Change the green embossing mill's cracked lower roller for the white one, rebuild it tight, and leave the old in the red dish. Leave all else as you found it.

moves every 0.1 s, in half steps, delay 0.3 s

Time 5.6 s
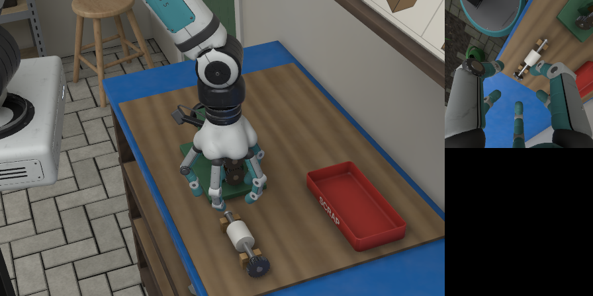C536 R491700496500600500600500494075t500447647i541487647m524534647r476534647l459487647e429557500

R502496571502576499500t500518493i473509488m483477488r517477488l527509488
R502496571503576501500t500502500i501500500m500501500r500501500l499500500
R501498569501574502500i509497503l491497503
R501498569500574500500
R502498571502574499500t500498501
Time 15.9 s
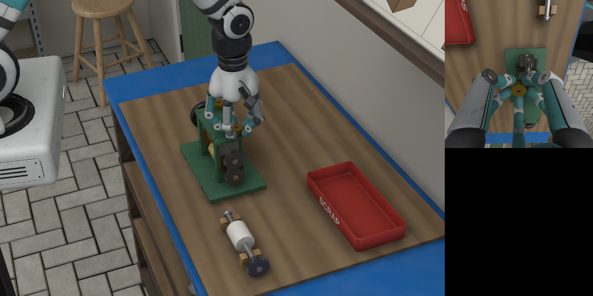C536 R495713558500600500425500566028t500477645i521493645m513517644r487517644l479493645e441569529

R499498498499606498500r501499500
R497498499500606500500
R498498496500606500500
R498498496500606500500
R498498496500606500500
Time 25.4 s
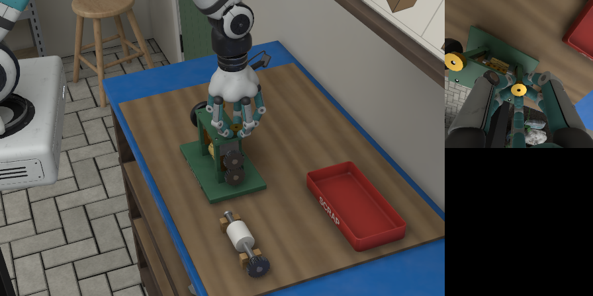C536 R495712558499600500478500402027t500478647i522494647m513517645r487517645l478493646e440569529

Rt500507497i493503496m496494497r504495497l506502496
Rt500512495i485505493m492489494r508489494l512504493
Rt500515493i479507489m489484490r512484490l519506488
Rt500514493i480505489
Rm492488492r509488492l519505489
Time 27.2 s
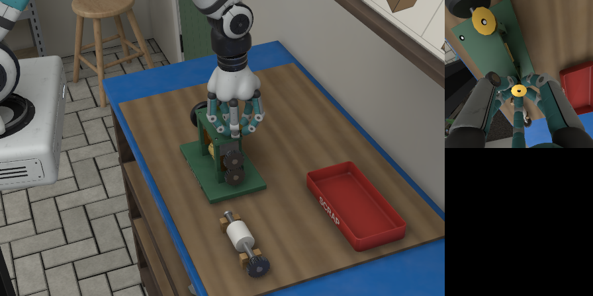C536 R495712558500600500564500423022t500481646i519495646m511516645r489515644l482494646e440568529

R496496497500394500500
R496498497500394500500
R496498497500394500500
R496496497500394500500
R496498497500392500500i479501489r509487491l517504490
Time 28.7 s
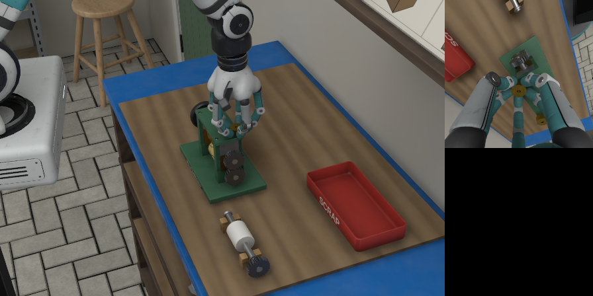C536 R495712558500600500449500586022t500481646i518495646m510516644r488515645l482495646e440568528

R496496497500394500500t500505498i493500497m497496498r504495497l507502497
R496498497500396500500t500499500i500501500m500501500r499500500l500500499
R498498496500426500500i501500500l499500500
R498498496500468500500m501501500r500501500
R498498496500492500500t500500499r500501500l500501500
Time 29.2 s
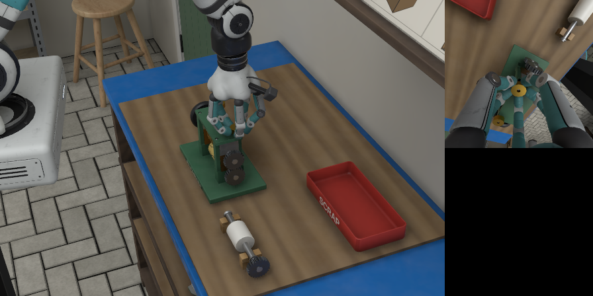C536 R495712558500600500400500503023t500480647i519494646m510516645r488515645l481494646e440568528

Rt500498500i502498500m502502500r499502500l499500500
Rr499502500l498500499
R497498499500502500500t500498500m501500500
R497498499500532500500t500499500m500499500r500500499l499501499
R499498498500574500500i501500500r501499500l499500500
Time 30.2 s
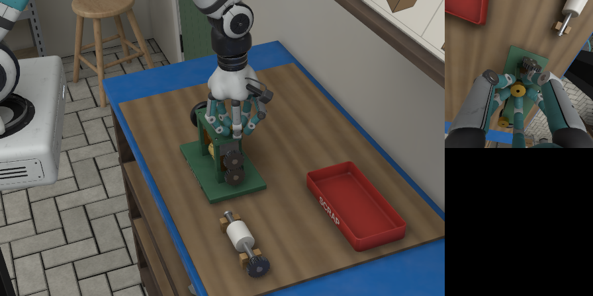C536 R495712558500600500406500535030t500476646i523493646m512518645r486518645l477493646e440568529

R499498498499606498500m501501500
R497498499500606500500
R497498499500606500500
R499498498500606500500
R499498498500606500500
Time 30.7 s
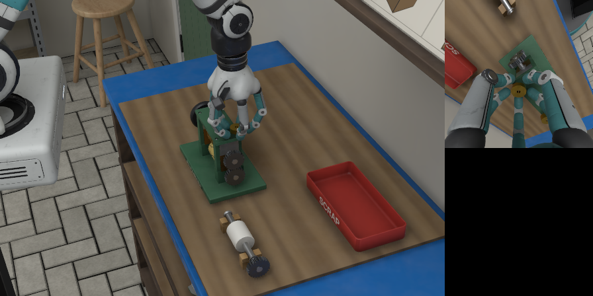C536 R495712558500600500478500597034t500475646i523492647m514520646r485519646l476492646e440568529

R498498496500608500500
R498498496500606500500
R499498498500606500500
R499498498500606500500
R499498498499606498500
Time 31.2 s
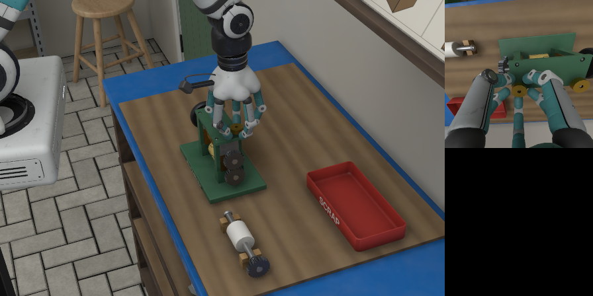C536 R495712558500600500570501571034t500475646i523492647m515520646r485519646l476492646e440568529

R496498497499606498500
R496498497500606500500
R499498498500606500500
R499498498500606500500
R499498498500606500500
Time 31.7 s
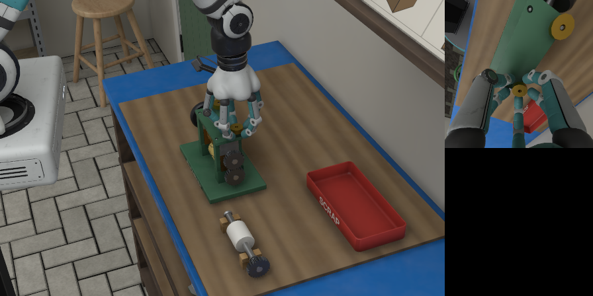C536 R495712558500600499598500480034t500475646i523492647m515520646r485519646l476492646e440568529

R498498496499608498500
R498498496499608498500
R497498499502606499500
R497498499502606499500t500503500i497501500m498498500r502499500l502501500
R498498496500606500500t500505500i495502500m498496500r503497500l504501500
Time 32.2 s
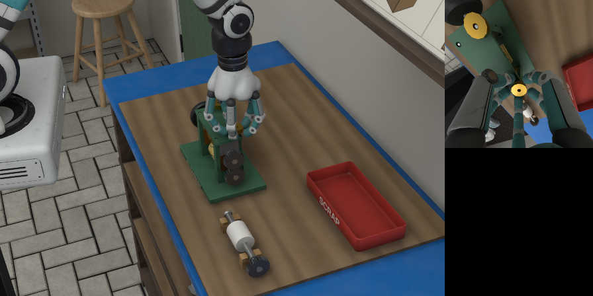C536 R495712558500600499536499407034t500475646i523492647m515520646r485519646l476492646e440569529

R499498498500586500500m498496500
R499498498500544500500t500505500i495502500m497496500r502497500l504501500
Rt500499500i499500500m497496501r502497501l504502501
Rm497496500r502497500l504502500
Rt500504498i495502498m498497498r501498499l502501499
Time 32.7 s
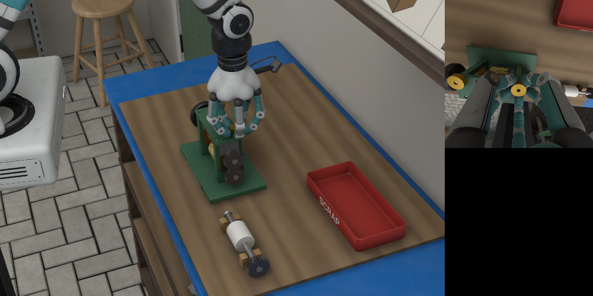C536 R495712558500600500452500412027t500479647i520493647m513517646r488517646l479493646e440568528

Rt500510496i488504494m494492494r506493495l509503494
R499498498500496500500t500513494i484506491m491489491r508489492l513505491
R496498497500460500500t500511495l513505492
R496496497500418500500i485504492
R496496497500398500500t500511495i484504492m492488492r509490493l513505493
R496496497500394500500t500513494i482504490m491486491r510488491l515506492
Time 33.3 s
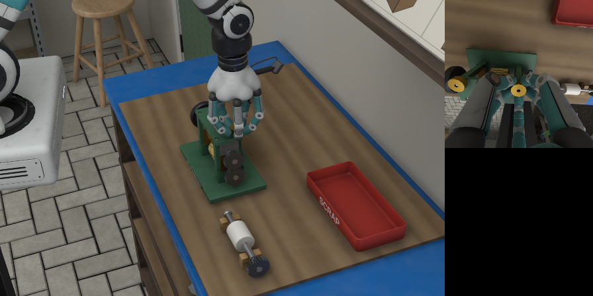C536 R495712558500600500451500413023t500480646i519494647m511515646r489515646l482494646e440568528

R496496497500394500500t500514492i479505488m489484489r512486489l517507490
R496496497500394500500
R496496497501392502500l516507490
R496496497501392502500t500514493
R496496497500392500500m489485489
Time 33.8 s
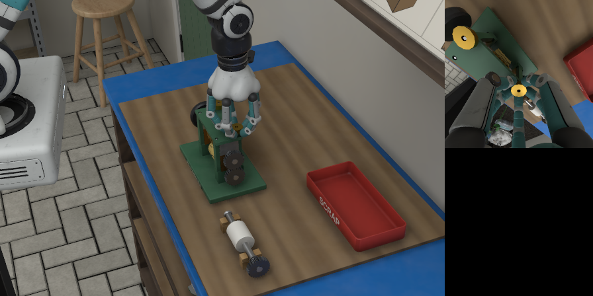C536 R495712558500600500536500407022t500480646i519495647m511515646r489515646l482494646e440568529

R496496497500392500500
R496496497500394500500
R496496497500394500500i479504488m488484488r512486489
R496496497500392500500
R496496497501392502500
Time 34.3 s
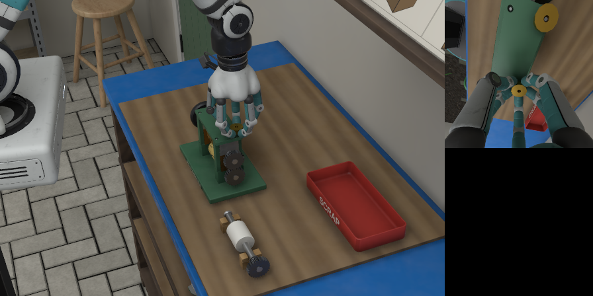C536 R495712558500600500598500480022t500481646i519495647m511515646r489515646l482495646e440568529

R496496497501392502500
R496496497500394500500
R496496496500394500500
R496496496500392500500
R496496497500392500500m489484489r513486490l516507490
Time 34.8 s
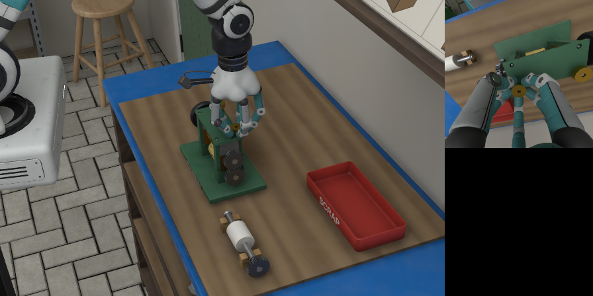C536 R495712558500600500570500572022t500481646i518495646m511516646r488515646l482495646e440568528

R496496497500392500500
R496496497500392500500
R496496497500394500500r514485489
R496496497500394500500
R496496497500392500500
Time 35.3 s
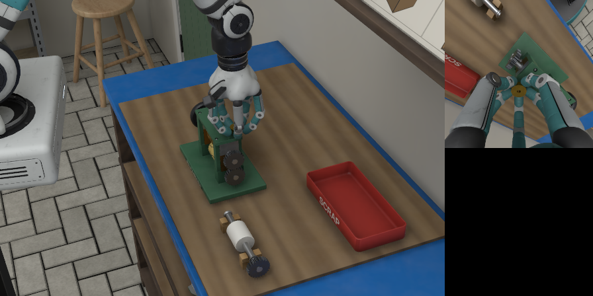C536 R495712558500600500478500598022t500481646i518495646m510516646r489516646l482495646e440568528

R496496497500392500500t500512494i481503490m490485491r512486490l515507492
R496496496500394500500t500506497i491501496m495493496r506494496l507503497
R496496496501394502500t500500499i500501500m500501500r499500500l500500499
R496496497501420502500t500500499i501500500r500501500l500500499
R498498496500462500500t500500499m501501500r500501500l500501500
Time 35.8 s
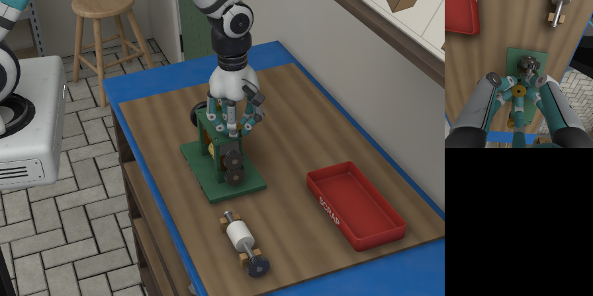C536 R495712558500600500406500534022t500481646i518495646m510516646r489516646l482495646e440568529

Ri500499500r500501500l500501500
Rt500499500i501499499m502501500r499502500l499501499
Rt500497500i504498499m502503500r498503500l497500499
Rt500496500m502503500l497500499
Rt500498500i502499500r499501500
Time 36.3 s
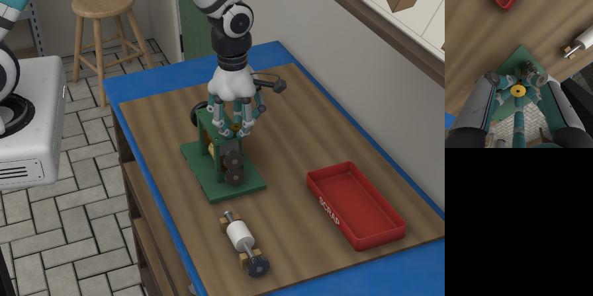C536 R495712558500600500402500479026t500479646i520495647m511517646r488517646l479493647e440568528

R497498499500528500500i502499500m501501500l499500500
R500498500500570500500m501501500r499500500l500499501
R500498500500598500500i501499501
R499496498500606500500m501500500
R498496496500606500500t500499500m501500500
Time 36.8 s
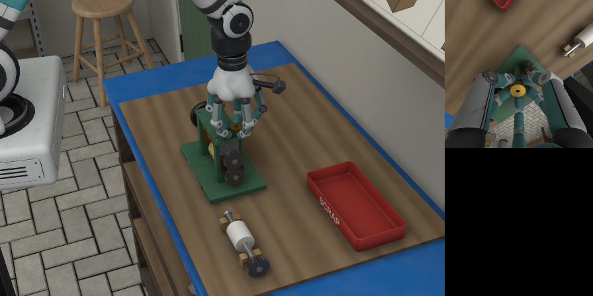C536 R495712558500600500401500487033t500475646i523493646m513520646r486520646l476493646e440568529

R498498496499606498500
R499498498499606498500
R497498499500606500500
R497498499500606500500
R499498498500606500500
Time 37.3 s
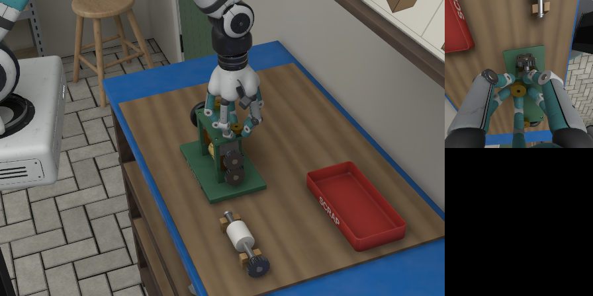C536 R495712558500600500432500574034t500475646i524493647m514520646r485520646l476492647e440568528

R499498498500606500500
R498498496500606500500
R498498496500606500500
R499498498500606500500
R499498498500606500500
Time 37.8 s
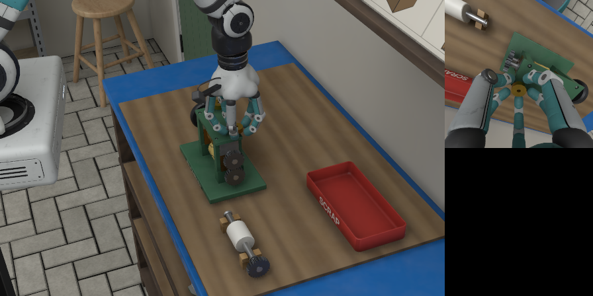C536 R495712558500600500525500597034t500474646i524493647m514520646r485520646l476492647e440568528

R497498499499606498500
R496498497499608498500
R499498498500608500500
R499498498500606500500
R499498498500606500500
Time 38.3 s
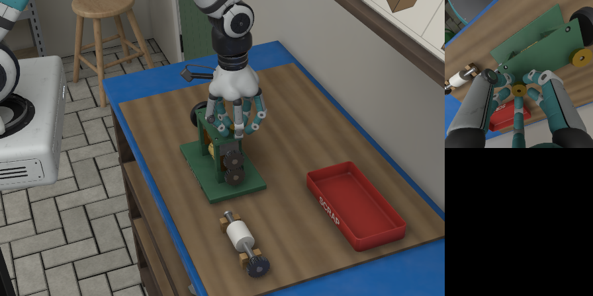C536 R495712558500600500595500532034t500474646i524493647m514520646r485520646l476492647e440568529

R496498497500606500500
R498498496500606500500
R499498498499606498500
R499498498499606498500
R497498499502606499500
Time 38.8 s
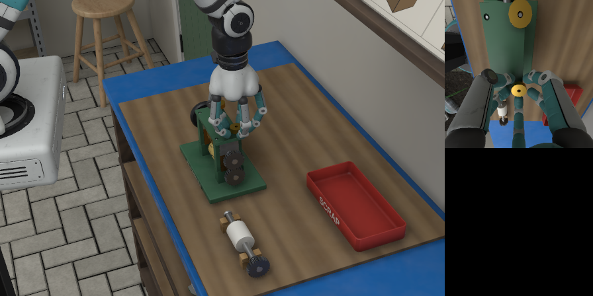C536 R495712558499600500578500437034t500474646i524493647m514520646r485520646l476492647e440568529

R498498496502606499500t500503500i496501500m499498500r502498500l503501500
R498498496500606500500t500505500i494502500m497496500r503496500l505501500
R499498498500590500500
R499498498500550500500t500505500i494502499m497496500r503496500l505502500
Rt500505500i498500499m497496500r503496500l505502500
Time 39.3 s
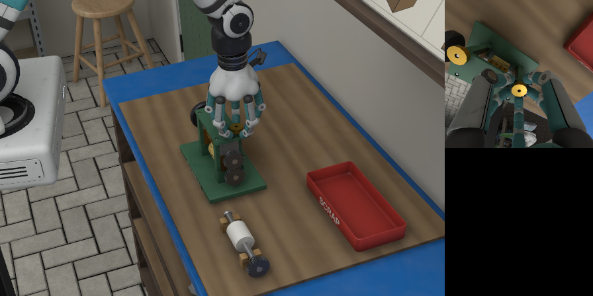C536 R495712558500600500490500401034t500475646i523493647m514520646r486520646l477493647e440568528

Rt500501499i496501498m499498499r501498499l503501499
Rt500506496i489504494m494492494r506492494l510503494
R496500497500482500500t500511493i482506490m490486490r510486490l517505489
R497498499500442500500t500514493i479507488m488485489r512484489l519506488
R499496498500408500500t500513493
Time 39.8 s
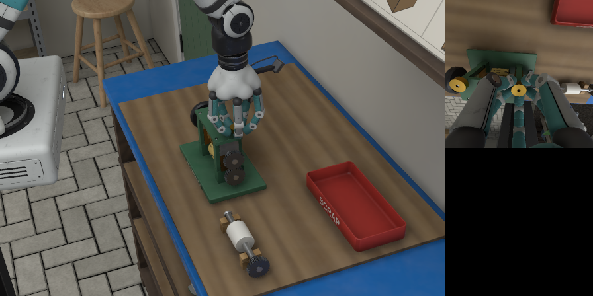C536 R495712558500600500450500413025t500480647i519494647m512516647r488516648l481494648e440568528

R498496496500396500500
R498496496500394500500i480505488
R496496497502394499500r513486489
R496496497502394499500
R498496496500394500500
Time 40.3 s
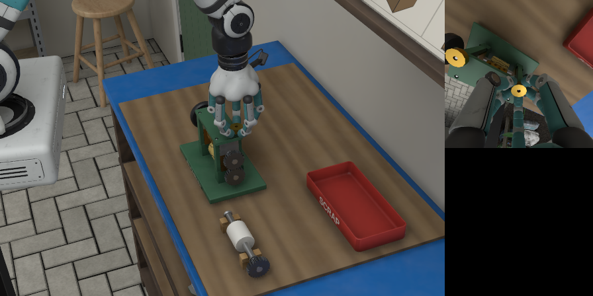C536 R495712558500600500506500400022t500481646i518495647m511515646r488515646l483493646e440568529

R499496498500394500500
R497496499501394502500
R498496496500394500500i479504488m490484489r513486489l517507489
R498496496500392500500
R496496497500392500500
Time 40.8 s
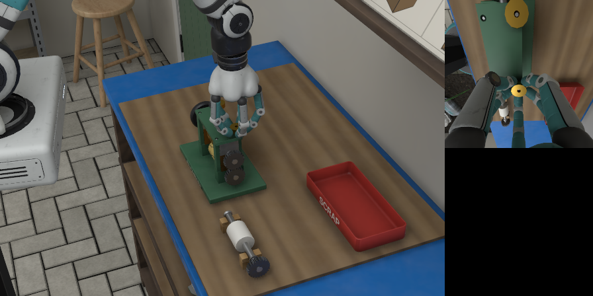C536 R495712558500600500587500450022t500481646i518495647m511516646r488515646l483494646e440568528

R496496497500394500500
R496496497500394500500
R496496497500394500500
R496496497500394500500
R496496497500394500500
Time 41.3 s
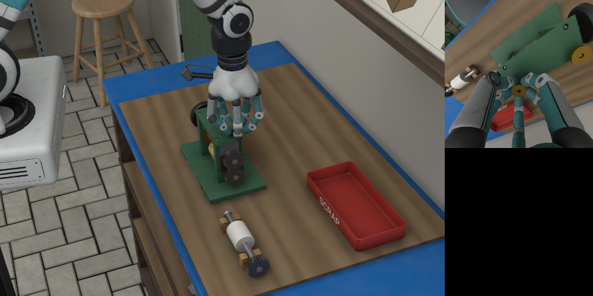C536 R495712558500600500589500546022t500481646i518495647m512515646r489515646l482495646e440568528

R496496497500392500500
R496496497500392500500m488485489r513486489l518505489
R498496496500394500500
R499498498500394500500
R499498498500394500500
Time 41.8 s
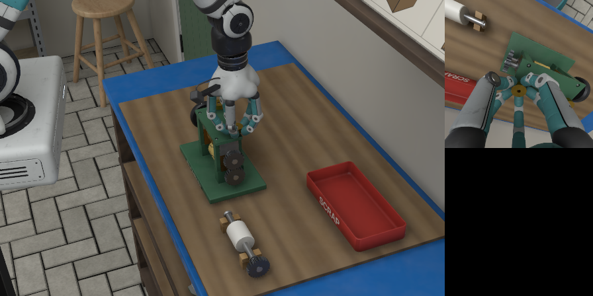C536 R495712558500600500509500600022t500481646i518494647m512515646r489515646l482495646e440568528

R496496497500394500500
R496494497500394500500
R498494496500394500500
R499494498500394500500i480507488m487487489l518503489
R499494498500400500500
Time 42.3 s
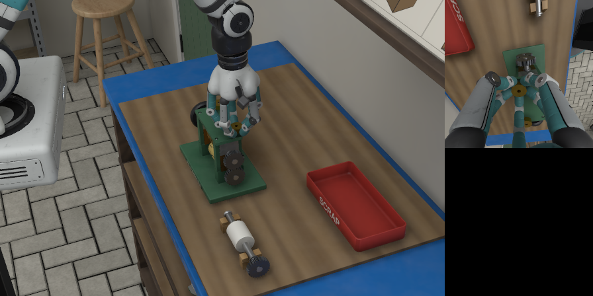C536 R495712558500600500422500562022t500481646i518494647m512515646r489516646l482495646e440568528

R499496498502438499500
R499498498502478499500
hold
hold
R497484499i480505488l517505490
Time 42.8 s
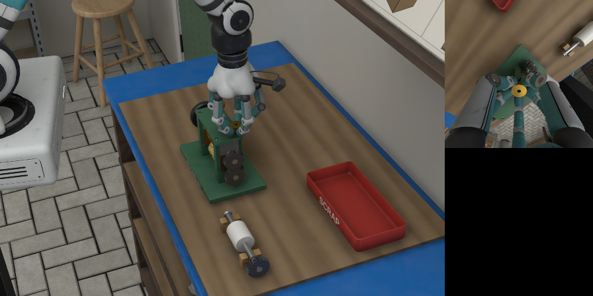C536 R495711558500600500402500481022t500481646i518495647m511515646r489515646l483494646e439568528

R499472498
R504468500500500500500
R513474503
R522486509
R530502512
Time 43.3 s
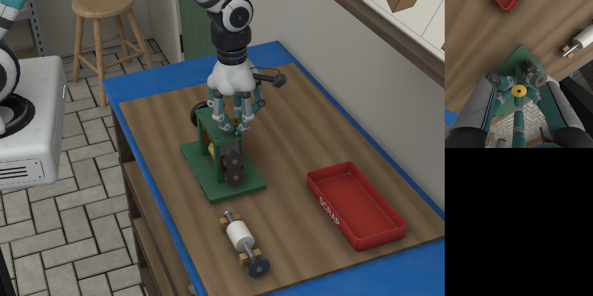C536 R495708558500600500402500479022t500481646i518495647m511515646r489515646l483493646e438566527

R539522514
R547538517i479504488m489485489l517506490
R552552519
R556564521
R554572522
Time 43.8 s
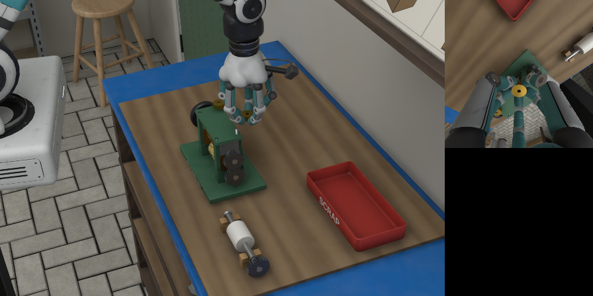C536 R502707561500600500402500479022t500481646i518495647m511515646r489515646l483494646e441569529

R548574520
R541568515
R532562511i480506488l518504490
R521552507m487487489
R513544504
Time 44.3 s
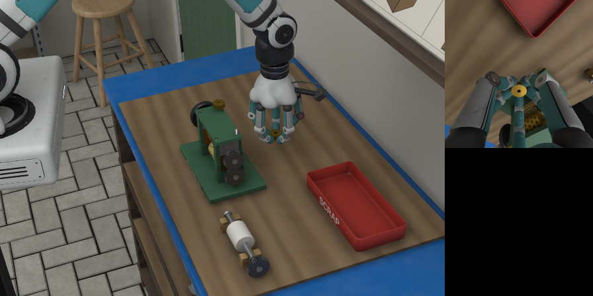C536 R517725567499600500402499479022t500481646i518494647m512515646r489515646l482495646e456587536

R505532502
R502522499
R499508498
hold
R497498499
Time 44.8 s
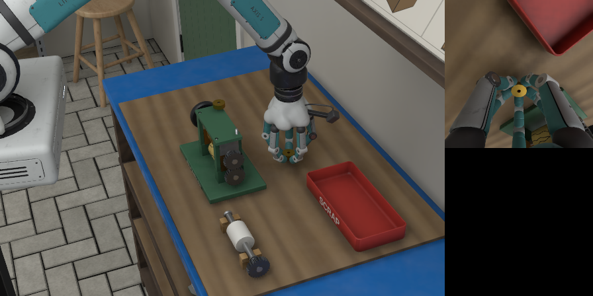C536 R523739570500600500402499479022t500481646i518494647m511515646r489515646l482494646e463600539

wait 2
R499496498
hold
R499496498
R499496498
hold
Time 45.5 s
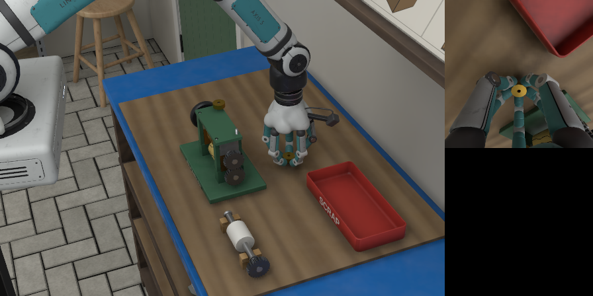C536 R523741570500600500402500479022t500481646i518494647m511515646r489515646l482494646e464601539

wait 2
R497506499
R497512499
R496512497
R497508499t500510495i484504491m491489493r510490492l513504493
R497506499t500503499i494501498m497496498r504496498l505501498
R499504498t500499500i501500500m500501500r499500500l500499500
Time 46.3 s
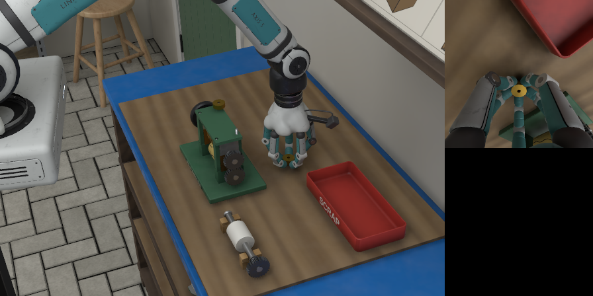C536 R523743570500600500402500479022t500481646i518494647m511515646r489515646l482494646e464602540

Rl500499500
Rt500499499i501499500m500500499r500500499l500500499
Ri501499500m501500499r500501499l499500499
Rt500497500i503498501m502502500r499502500l497499500
Rt500494500i509496500m504505500r497505500l494498500
Ri510496500r496506500l493497500
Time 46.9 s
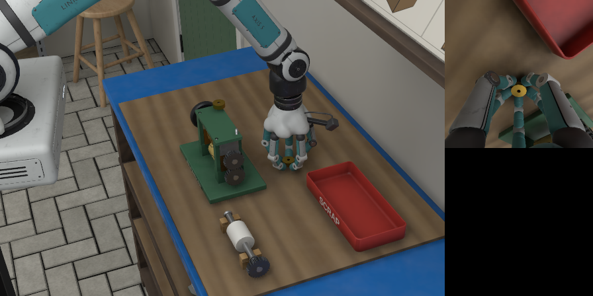C536 R523744570500600500402500479026t500479646i519494646m512517646r487517646l481494646e464603540

Rt500497501i510496501m502503501r496507501l493497501
Rt500498501i507497501l494498501
Ri505498501m501501501r498504501
Rt500503499i495502498m497496498r503496498l505502498
Rt500509496i486505494m492490494r508488494l514505494
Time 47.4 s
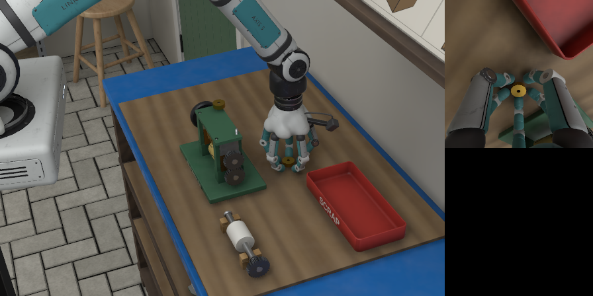C536 R523744570500600500402500479037t500474646i526491646m515521646r484522646l475491646e464603540

Rt500513494i480507491m489485491r512483491l520507491
Rt500496501i502499502m503505502r498503502l497499502
Rt500492503i508497505m506509504r495507504l492497504
Rt500491503i510497505m506510504r494508504l491497504
R499494498t500495503i504499502m503504502r497503502l495499502
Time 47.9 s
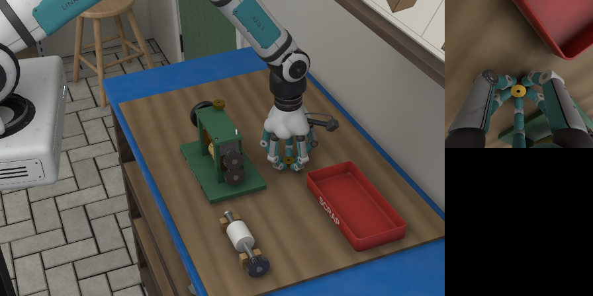C536 R523744570500600500402500479023t500479644i518494642m511515643r488516643l481494643e464603540

R496484497t500497502m501502501r499501501
R496468497500506500500t500505498i493502497m496494497r504494497l506502497
R492450502500530500500t500502499i499500500m499499500r501499500l501500500
R487440505500554500500
R480444505500576500500
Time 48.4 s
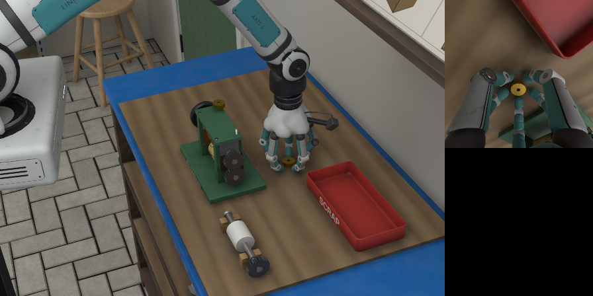C536 R522743570500600500402500479042t500471648i526491647m517523647r483523647l473491647e464602540

R476452505500592500500
R476460505500598500500i501500500
R477462507500598500500
R475466508500598500500
R475468508500600500500
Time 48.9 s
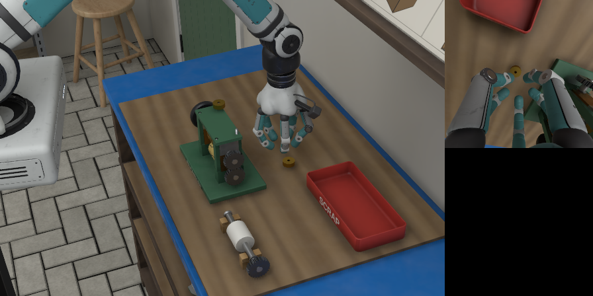C536 R519730571500600500406500534038t500473646i525492647m516522647r484521647l474492647e458591538

R476470505500600500500
R476472505501598502500
R477472507501598502500
R474474506500598500500
R474474506500598500500
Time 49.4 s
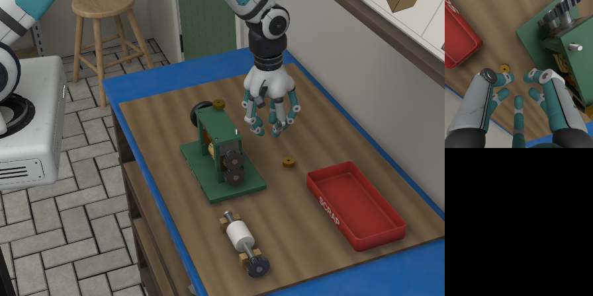C536 R512721574500600500471500596038t500473646i526492647m516522647r484521647l474492647e452584538

R476474505500600500500
R477476507500600500500
R475478508500598500500
R476478505501598502500
R476478505500598500500
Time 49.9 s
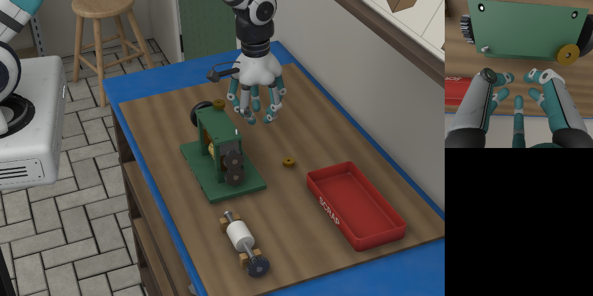C536 R506714576500600500559500581038t500473646i526492647m516522647r484521647l474492647e447578538

R474478506500598500500
R475478508500600500500
R476480505500600500500
R476482505500598500500
R474482506500598500500
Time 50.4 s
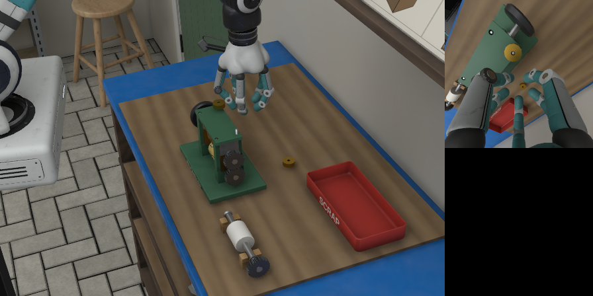C536 R500709579500600500600500502038t500473646i526492647m516522647r484521647l474492647e441573537

R474482506500598500500
R477482507500598500500
R477484507500600500500
R476486505500600500500
R474488506500598500500
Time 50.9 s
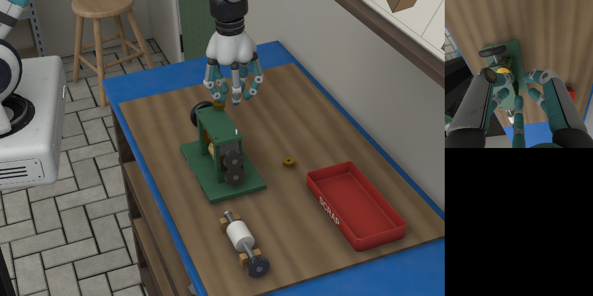C536 R493704581500600500562500421038t500473646i526492647m516522647r484521647l474492647e436569537

R475490508500596500500
R480496505500582500500
R485504501500562500500
R491506500500536500500
R495502498500514500500
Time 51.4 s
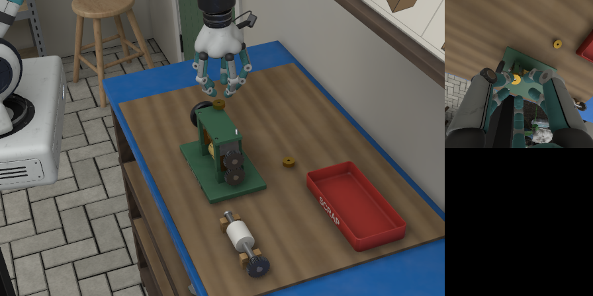C536 R487701583500600500475500403038t500473646i526492647m516522647r484521647l474492647e432567536

hold
hold
hold
hold
hold
